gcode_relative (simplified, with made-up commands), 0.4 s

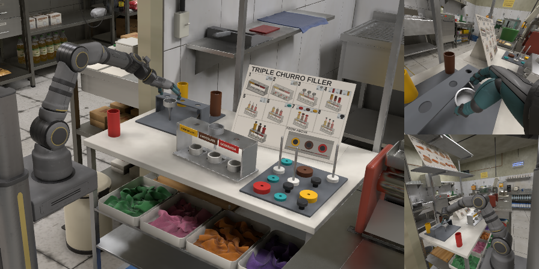R 612 -69 122, 55 13 -82, 22 -97 0, 66, tips 13 0 105, 17 78 105, 3 78 105. Base. Camera -1011 -1387 890, 74 53 -41, 59 -81 3

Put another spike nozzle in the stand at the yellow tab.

G91 G1 X-0.5 Y-0.6 Z-26.2 A0.0 B0.0 C0.0 S35.5
M100 (thumb) 0.0 11.5 0.0
M100 (index) 0.0 -11.5 0.0
M100 (middle) 0.0 -12.0 0.0
